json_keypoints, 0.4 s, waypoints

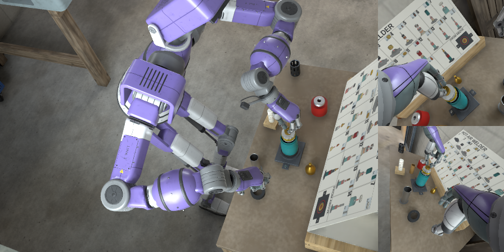R 382 -293 183, 1 0 -100, 71 71 0, 58, tips 15 10 124, 24 84 126, 6 83 125, -10 40 66. L 433 -52 178, 3 -1 -100, -98 21 -3, 6, tips 15 -36 124, 24 -57 126, 6 -58 125, -10 -40 66. Base. Camera 709 -817 1527, -38 42 -82, 91 35 -23
{"right": {"points": [380.9, -292.7, 303.4, 354.0, -320.6, 183.2, 409.5, -265.2, 183.6], "thumb": [14.9, 9.9, 124.3], "index": [23.6, 83.7, 125.7], "middle": [6.4, 83.1, 124.9], "ring": [-10.0, 40.4, 66.0]}, "left": {"points": [429.2, -50.8, 297.7, 419.9, -49.4, 177.3, 445.8, -55.0, 178.1], "thumb": [15.0, -36.1, 124.3], "index": [23.7, -57.5, 125.8], "middle": [6.4, -57.6, 125.5], "ring": [-9.9, -40.2, 66.2]}, "base": [0.0, 0.0, 0.000]}

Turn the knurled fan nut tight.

{"right": {"points": [381.0, -292.8, 302.8, 354.1, -320.6, 182.7, 409.6, -265.2, 183.0], "thumb": [15.0, 10.0, 124.3], "index": [23.6, 83.9, 125.7], "middle": [6.3, 83.2, 124.9], "ring": [-10.0, 40.3, 65.3]}, "left": {"points": [428.3, -51.7, 291.7, 419.2, -50.0, 171.3, 445.4, -54.1, 172.2], "thumb": [14.3, -36.2, 124.5], "index": [23.6, -56.8, 125.5], "middle": [6.4, -57.4, 125.4], "ring": [-9.9, -40.2, 66.6]}, "base": [-0.1, 0.2, 0.000]}
